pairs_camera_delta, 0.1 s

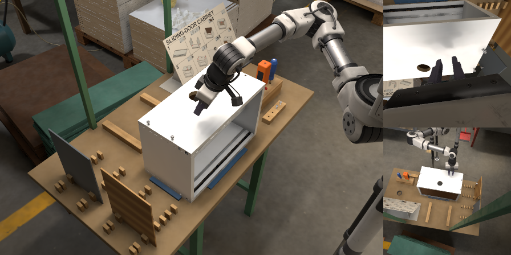R 27 -60 1141, -31 53 79, -48 63 -61, 24. Base. Camera 1114, 1 -69 -72

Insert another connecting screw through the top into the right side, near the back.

position x=+42 y=-29 z=+28 rotation rx=+0.0 ry=+1.7 rz=+1.8
